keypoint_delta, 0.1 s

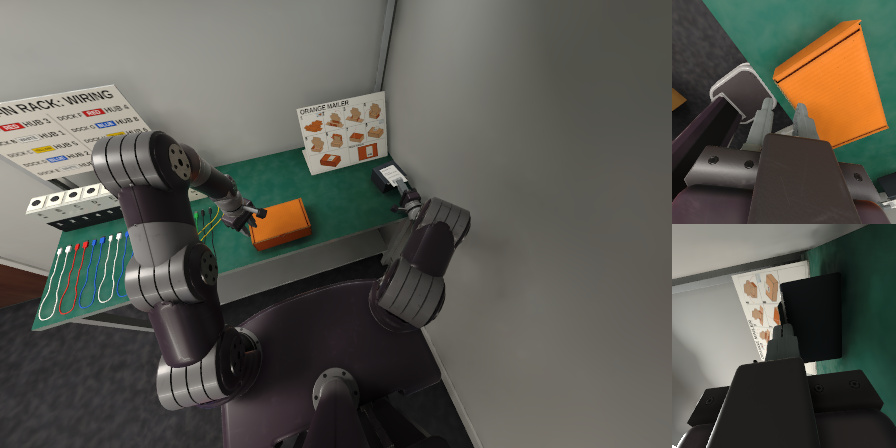R 285 776 662, -27 1 96, 1 100 0, 0. L -305 688 380, 0 100 0, 41 0 91, 29. Base. Camera 1654, 0 86 50, 100 0 0

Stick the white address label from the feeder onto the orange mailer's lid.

R501485496501504501501495501 L500500500500500500500500500 B500500500
